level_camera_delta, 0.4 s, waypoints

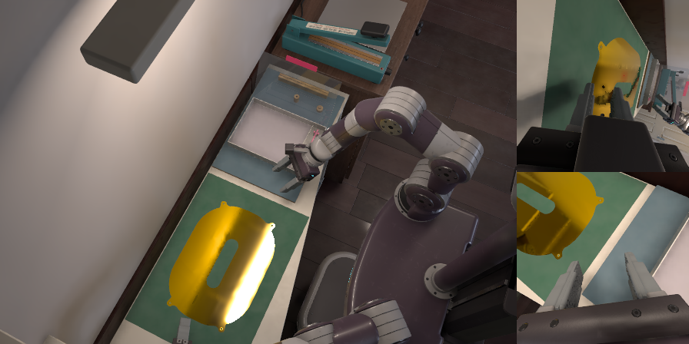R 64 1330 574, -62 76 -19, -30 0 96, 60. L -206 1375 159, 0 52 85, 24 -83 51, 26. Base. Camera 1419, 0 91 41, 100 0 0

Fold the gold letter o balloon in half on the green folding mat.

R431488409500467498500 L500500500500500500500 B500501500
